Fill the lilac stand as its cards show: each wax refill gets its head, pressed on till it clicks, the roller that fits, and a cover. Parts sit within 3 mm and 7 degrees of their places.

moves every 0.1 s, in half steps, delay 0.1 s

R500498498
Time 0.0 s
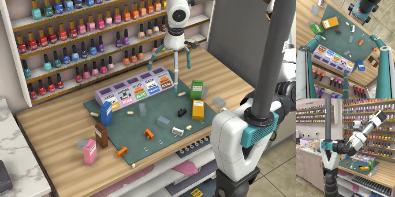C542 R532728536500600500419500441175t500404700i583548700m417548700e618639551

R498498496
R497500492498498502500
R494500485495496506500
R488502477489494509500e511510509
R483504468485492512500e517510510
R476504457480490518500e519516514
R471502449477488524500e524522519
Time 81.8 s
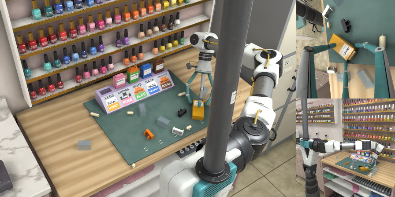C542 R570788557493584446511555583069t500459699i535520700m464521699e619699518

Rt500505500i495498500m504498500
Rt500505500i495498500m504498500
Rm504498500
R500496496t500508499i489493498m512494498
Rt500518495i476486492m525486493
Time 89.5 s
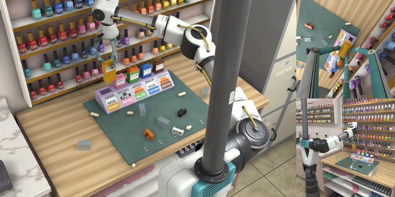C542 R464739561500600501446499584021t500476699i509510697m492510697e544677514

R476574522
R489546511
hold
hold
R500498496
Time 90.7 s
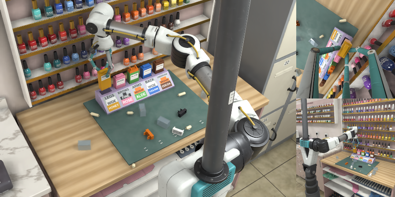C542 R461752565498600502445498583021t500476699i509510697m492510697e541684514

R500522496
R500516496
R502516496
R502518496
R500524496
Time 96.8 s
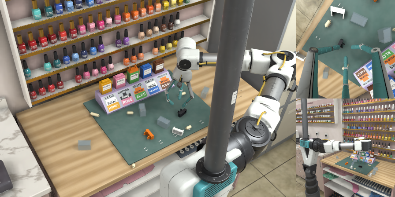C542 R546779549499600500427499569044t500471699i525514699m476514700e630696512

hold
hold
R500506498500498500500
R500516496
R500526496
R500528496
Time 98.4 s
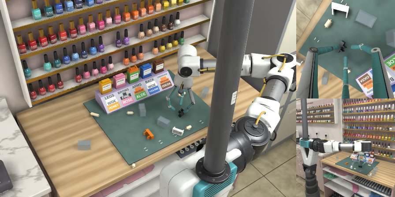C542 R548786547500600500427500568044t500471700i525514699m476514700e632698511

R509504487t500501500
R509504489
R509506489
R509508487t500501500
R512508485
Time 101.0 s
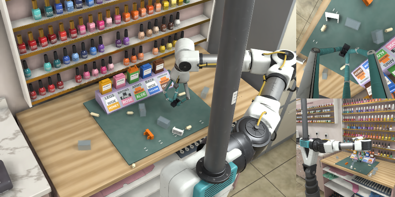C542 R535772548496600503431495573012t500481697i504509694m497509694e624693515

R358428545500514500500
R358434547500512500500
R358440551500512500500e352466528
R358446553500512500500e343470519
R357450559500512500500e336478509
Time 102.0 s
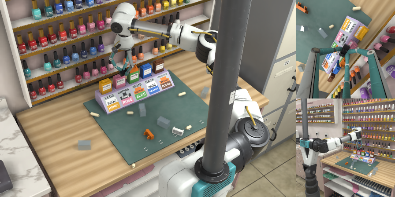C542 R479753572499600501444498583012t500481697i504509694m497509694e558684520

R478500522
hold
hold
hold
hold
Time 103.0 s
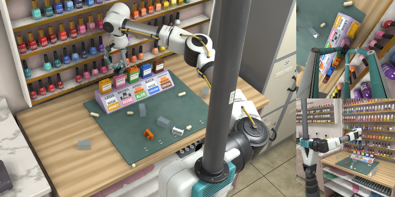C542 R476757576498600503448496586012t500481697i504509694m497509694e553686519

R500518496
R500514496
R500514496
R500516496
R500524496
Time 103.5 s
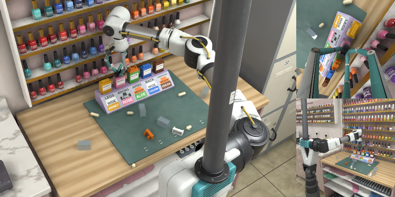C542 R476760576498600503449496586012t500481697i504509694m497509694e553688520

R500532498
R500540498
R500546498
R500552498
Ri466473478
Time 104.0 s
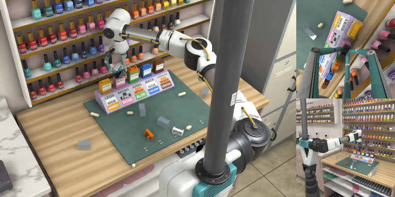C542 R476763576498600504449496586013t500483695i504510694m498511694e552690520

R500546500
hold
hold
R500532500
R500520500e506500503
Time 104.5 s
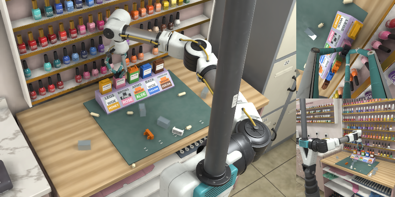C542 R476763576498600503449496586013t500484695i504511694m498511694e552691519

R500508500
R500498500
R500494498
R500494498t500528490i474479485m526479485
Rt500510497i491493496m509493496
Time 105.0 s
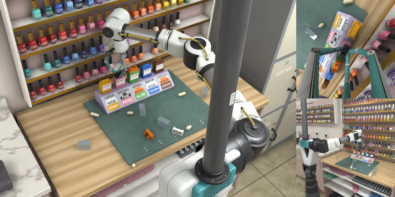C542 R476762576498600502449497586013t500482696i505510695m498510694e552689519

Rt500500499i500501500m500501500
R500496496t500500499i501501500m499501500
Rt500500499i501501500m499501500
R500496496t500500499
R500494496t500499500i501501500m498501500
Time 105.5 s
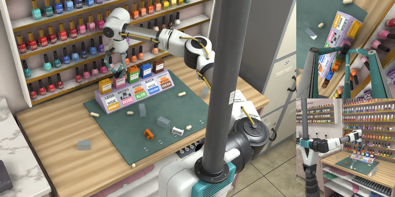C542 R476762576498600503449497586019t500479696i507512695m495512695e553689520

R500482496t500493502i510503502m488503502
R502466496t500489503i513503503m485502503
R509442493500496500500t500492503i512502503m486501503
R523426488500490500500t500498502i508500502m492500502
R560428480500476500500t500502501m496500501e571462512
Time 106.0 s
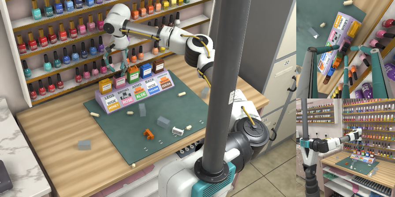C542 R477754576498600503447496585042t500469699i522514699m478514699e555685520

R602442471500460498500t500503500m498500501
R639468463500446498500i501500500
R658490456500438498500m499500500
R662508455498434498500
R662520453498434496500e668520490
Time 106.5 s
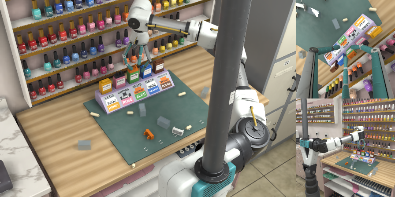C542 R505747569498600503420496560043t500472699i524514699m476514699e588682523

R660526453498434496500
R660532453498434496500
R660536453498434498500
R660540455498434496500
R658544454498434496500
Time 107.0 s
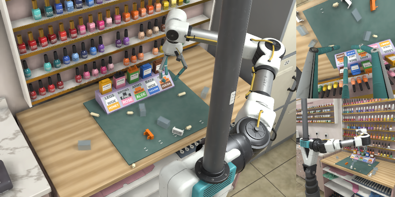C542 R540755560498600502401498515043t500472699i524514699m476514699e622689516

R656546456498436496500e632540428
R656550456500436498500e626540417
R654554456500436498500
R654560456498436498500
R649564460498438498500
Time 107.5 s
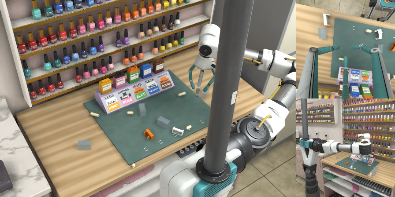C542 R573766552498600501405499468043t500472699i524514699m476514699e650698498

R637566462500444498500
R616566466500452498500
R583556475500464498500
R550544485500478498500
R523526492
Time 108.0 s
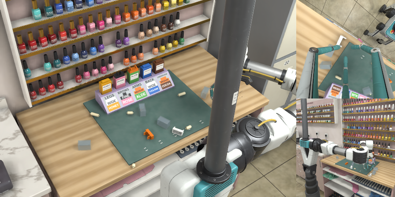C542 R596780546499600500421499439043t500472699i524514699m476514699e663704481

hold
hold
R498498496
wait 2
R500506498500498498500
R500516498498496498500
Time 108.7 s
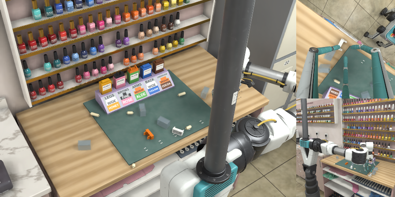C542 R597781545499600501422500438043t500472699i524514699m476514699e664704480

R500526498
R500528498
R500522498
R500514498
R500508498
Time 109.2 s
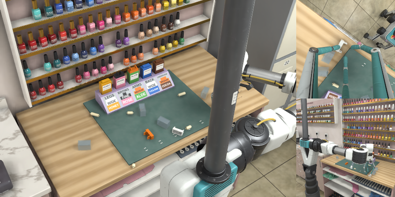C542 R598787545500600500423500436043t500472699i524514699m476514699e663704482

R500504498
R504502500
R508502503
R510502505t500498501
R512502505
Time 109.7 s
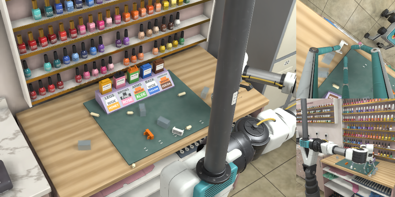C542 R598787546500600500423500437042t500473699i524514699m476514699e663704482

R512504505
R512504505
R512504505
R512506505
R510508505t500501500
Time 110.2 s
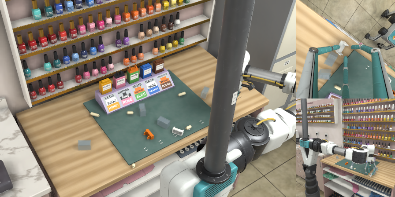C542 R601788548500600500423500437044t500470700i524514699m476514699e663704481

R510508505
R513508509
R515508512
R513510509498500504500
R508508505495500508500
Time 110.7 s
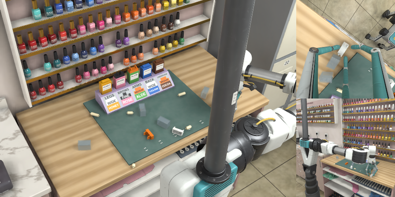C542 R604791550500600500423500437044t500471700i524514699m476514699e663704481

R504504500495500508500
hold
hold
hold
R501500494498504500500t500503499i499499500m501499500e498506498
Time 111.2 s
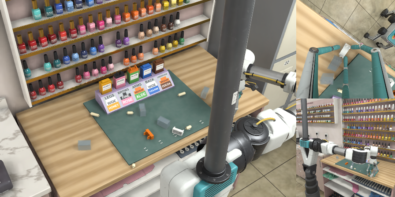C542 R604792551496600497423495436043t500471700i524514699m476514699e663704481

R501500490498506502500t500508498i492495498m508496498e501508494
R501500490t500520494i476486492m524487492
Rt500532488i461477482m539477482
Rt500538483i458474475m541474476
R498494498t500539482i473475482m526475483
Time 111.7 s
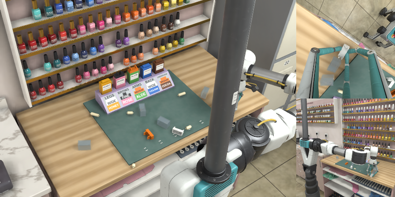C542 R604793550496600496421494439012t500481697i504508694m496508694e664705480

R498484498t500541482i466475478m533475479
R498468498t500539484
R492442497500504500500t500538484i466474478
R478420498500508498500
R444406498500520498500
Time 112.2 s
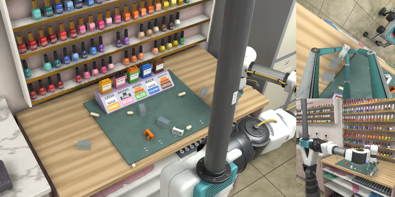C542 R603785550496600496420494440013t500482696i504509694m497510694e664704480

R409404500500530498500
R379412501500542498500
R363422501498546498500
R353434500498550498500
R349442502498552498500
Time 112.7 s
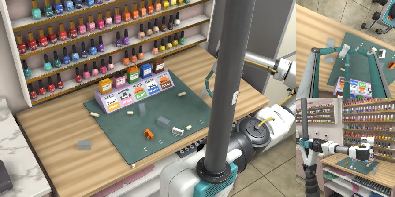C542 R579767551497600497406496465013t500482696i504509694m497510694e653700494

R347450502500554498500e408462585
R345454502500554500500e397458582
R345458504500554500500e391456575
R345462506500554500500e386460568
R342464507500554500500e375462563
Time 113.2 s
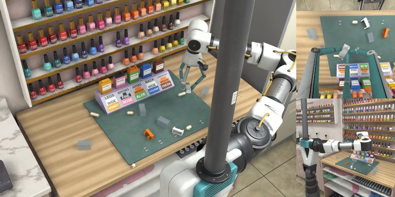C542 R546758552497600498400497504013t500482696i504509694m497510694e630691512

R342466507500554500500e371464555
R342470507502554500500
R342474507502554500500
R342478509502554500500
R342478511502552500500e351478520
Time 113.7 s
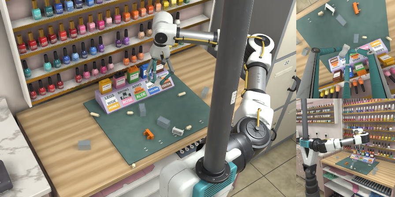C542 R512752554498600500410498543013t500482696i504509694m497510694e600684522

R341482515502552500500e344480510
R341486517502552500500e337484499
R341490521502550500500
R346498526502548500500
R360506531502542500500
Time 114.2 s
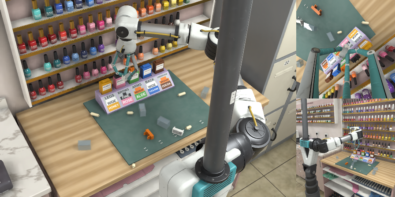C542 R478750559499600500432499573013t500482696i504509694m497510694e564681521

R382512536504534502500
R418516531504522502500
R451516525504512502500
R478510516
hold
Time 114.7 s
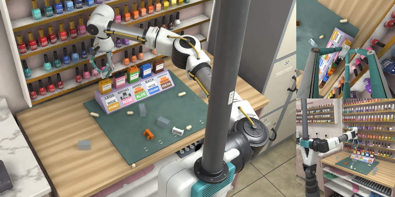C542 R461754565499600501445498583013t500482696i504509694m497510694e540685514

hold
R500498496
hold
hold
R501508494500504500500
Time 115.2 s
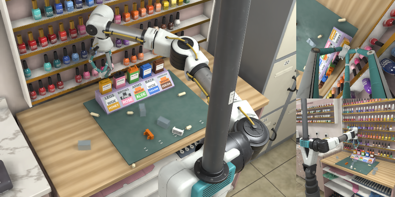C542 R460754566498600502445498583013t500482696i504509694m497510694e540685514

R499516492500506500500
R499526492
R499526494500504500500e496508498
R500522496e496508498
R500514496
